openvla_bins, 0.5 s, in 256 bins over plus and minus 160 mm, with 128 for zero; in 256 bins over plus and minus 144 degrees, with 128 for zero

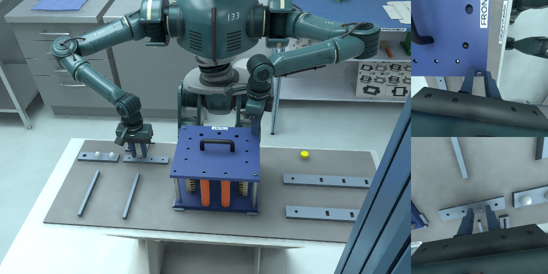R -229 58 1234, 4 75 66, -99 -4 10, 26. L 156 -31 1102, 4 74 67, 32 -65 69, 23. Base. Camera 901, -4 -74 -67

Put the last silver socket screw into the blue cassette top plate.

128 130 129 129 128 128 4 128 128 128 128 128 128 54 128 128 128
